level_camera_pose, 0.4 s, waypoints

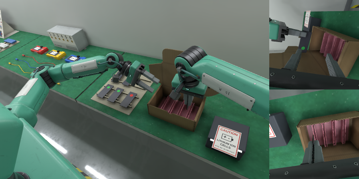R 132 507 423, 6 99 9, -86 0 52, 3. L 5 489 517, 77 44 -46, -38 90 22, 61. Base. Camera 1449, -11 69 71, 99 16 0
R533627356506599509414500552003 L501622379577544454462590522061 B500500500

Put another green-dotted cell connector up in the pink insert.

R533639356508599513414500552003 L477627390552580469431560540061
